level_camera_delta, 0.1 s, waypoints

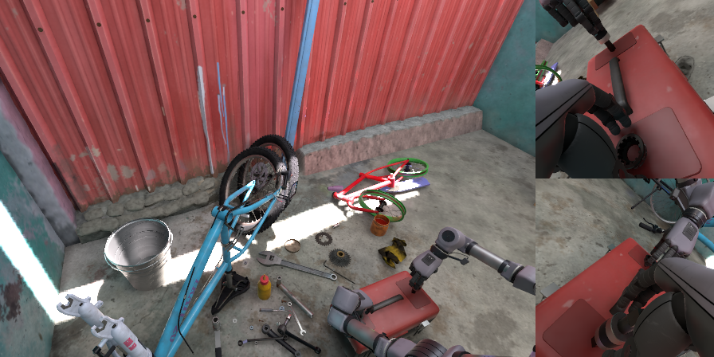R 633 1073 655, 0 100 0, -85 0 -53, 51, tips 15 14 125, 23 80 126, 5 80 125, -11 40 66, -27 37 59. L 372 1134 549, 1 100 0, -85 0 -53, 57, tips 15 -11 124, 24 -83 125, 5 -83 125, -11 -40 66, -27 -38 60. Base. Camera 1335, 1 64 77, 100 -1 0

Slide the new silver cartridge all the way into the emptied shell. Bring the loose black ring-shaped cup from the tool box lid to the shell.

R500501500500500501491t500505500i499495500m500495500r500500500l500500501 L500502500501500501490t500494500i500505500m500505500r500500501l500500501 B500500500
